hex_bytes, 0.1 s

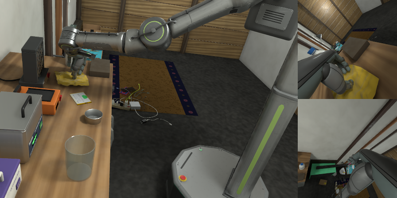R 53 -361 1465, 0 100 0, -87 0 50, 114, tips 18 -13 147, 25 124 148, 5 125 149, -15 125 145, -33 123 122. L -244 545 1083, -16 98 11, -14 9 -99, 29, tips 18 -33 147, 25 -80 149, 5 -80 149, -14 -81 144, -33 -83 130. Camera 1365, 8 50 86, 99 -17 0

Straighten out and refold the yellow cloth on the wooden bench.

800800800800800800000800800800800800800800800800800800800800800800800800800800800800B97800800800800800800800800800800800800800800800
